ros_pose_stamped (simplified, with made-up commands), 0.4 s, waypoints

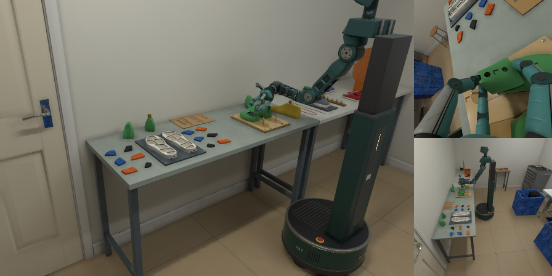R 481 247 108, -8 77 -63, 41 -55 -73, 38, tips 0 -7 153, 60 35 153, -5 3 152. Base. Camera -842 1698 776, 71 -57 -42, -61 -79 3
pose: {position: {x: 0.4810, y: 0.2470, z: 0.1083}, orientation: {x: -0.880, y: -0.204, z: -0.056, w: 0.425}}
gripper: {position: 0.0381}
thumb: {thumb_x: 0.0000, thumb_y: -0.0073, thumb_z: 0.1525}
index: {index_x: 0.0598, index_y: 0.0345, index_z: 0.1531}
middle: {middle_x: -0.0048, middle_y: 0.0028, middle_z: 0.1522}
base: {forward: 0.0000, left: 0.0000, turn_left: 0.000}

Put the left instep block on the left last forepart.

pose: {position: {x: 0.4809, y: 0.2469, z: 0.0976}, orientation: {x: -0.879, y: -0.205, z: -0.057, w: 0.426}}
gripper: {position: 0.0226}
thumb: {thumb_x: 0.0000, thumb_y: 0.0040, thumb_z: 0.1464}
index: {index_x: 0.0455, index_y: 0.0264, index_z: 0.1541}
middle: {middle_x: 0.0083, middle_y: -0.0053, middle_z: 0.1432}
